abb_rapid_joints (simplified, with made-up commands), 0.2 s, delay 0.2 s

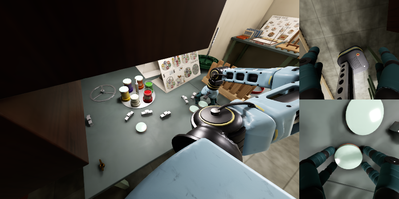R joints 65 131 -94 105 -79 64 149, 153 -620 19, 0 1 -100, 100 4 0, 53, tips 19 -35 131, 19 35 131, -19 34 131, -19 -34 131. L joints 88 133 -79 130 -82 96 -33, 202 497 133, 0 0 -100, 87 -50 0, 112, tips 19 66 131, 19 -66 131, -19 -66 131, -19 66 131. Torso joints 595. Base. Head -47 46. Camera 105 -59 516, 47 -51 -72, -73 -68 0
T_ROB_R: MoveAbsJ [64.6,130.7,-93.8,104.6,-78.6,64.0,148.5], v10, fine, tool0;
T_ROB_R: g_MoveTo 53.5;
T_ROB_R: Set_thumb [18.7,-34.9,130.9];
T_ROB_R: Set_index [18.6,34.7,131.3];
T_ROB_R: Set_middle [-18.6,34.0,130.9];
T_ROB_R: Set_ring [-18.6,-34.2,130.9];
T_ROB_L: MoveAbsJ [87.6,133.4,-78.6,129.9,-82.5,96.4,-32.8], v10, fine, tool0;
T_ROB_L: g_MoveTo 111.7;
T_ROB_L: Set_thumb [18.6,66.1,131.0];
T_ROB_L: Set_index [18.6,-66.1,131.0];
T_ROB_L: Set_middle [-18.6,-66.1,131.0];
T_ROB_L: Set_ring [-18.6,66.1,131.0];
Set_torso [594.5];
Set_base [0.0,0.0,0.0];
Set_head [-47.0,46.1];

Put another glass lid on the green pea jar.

T_ROB_R: MoveAbsJ [65.9,130.6,-94.7,104.6,-79.6,64.2,148.9], v30, fine, tool0;
T_ROB_R: g_MoveTo 29.8;
T_ROB_R: Set_thumb [18.7,-28.2,131.0];
T_ROB_R: Set_index [18.6,24.8,130.0];
T_ROB_R: Set_middle [-18.6,24.6,130.1];
T_ROB_R: Set_ring [-18.6,-25.0,130.1];
Set_head [-46.9,46.0];
